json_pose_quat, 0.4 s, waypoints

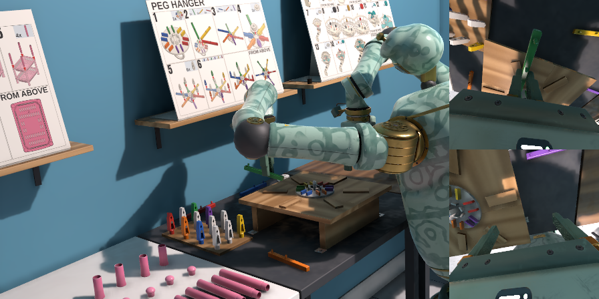R 346 36 149, 0 0 -100, 0 -100 0, 110. L 521 230 148, -6 3 -100, 11 -99 -4, 11. Base. Camera -496 1411 610, 69 -69 -24, -72 -69 -9
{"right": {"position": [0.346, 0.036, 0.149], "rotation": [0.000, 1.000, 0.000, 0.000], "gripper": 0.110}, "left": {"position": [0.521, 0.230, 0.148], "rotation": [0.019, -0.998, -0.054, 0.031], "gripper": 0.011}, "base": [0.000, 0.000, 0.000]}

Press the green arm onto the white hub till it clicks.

{"right": {"position": [0.347, 0.036, 0.148]}, "left": {"position": [0.458, 0.219, 0.150], "rotation": [-0.027, -0.961, -0.257, 0.097], "gripper": 0.000}, "base": [0.000, 0.000, 0.001]}
